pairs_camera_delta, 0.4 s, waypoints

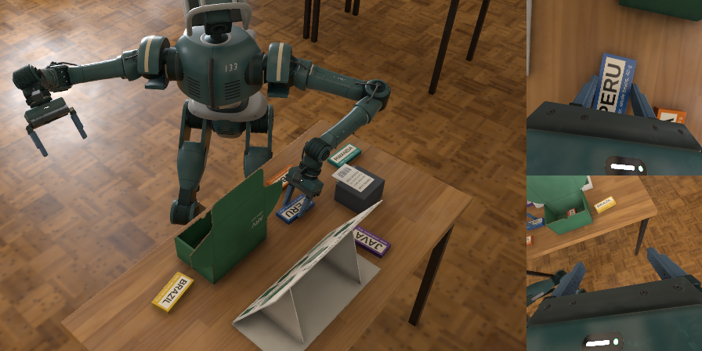R -567 -92 1602, 47 88 8, -75 45 -49, 110. L 97 101 1776, -32 85 42, -69 -51 52, 56. Base. Camera 1331, 0 -72 -70

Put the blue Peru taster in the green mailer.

R: position x=+0 y=+0 z=+0 | L: position x=-2 y=-12 z=-11 rotation rx=+0.0 ry=-0.2 rz=-0.2 grip=-13 | base forward=+0 left=+0 turn_left=+0.0
